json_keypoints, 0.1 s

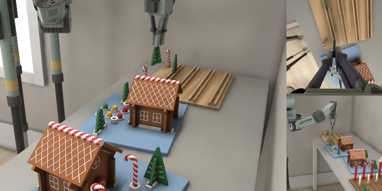R 635 10 202, 1 0 -100, 97 -26 1, 7. Base. Camera 1005 -1017 474, -34 85 -40, 92 39 3
{"arm": {"points": [634.3, 9.7, 321.6, 622.3, 13.8, 201.5, 648.4, 6.8, 201.7]}, "base": [0.0, 0.0, 0.000]}

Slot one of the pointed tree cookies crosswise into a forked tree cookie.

{"arm": {"points": [630.1, -43.5, 328.1, 617.8, -37.5, 208.1, 642.9, -50.0, 208.2]}}
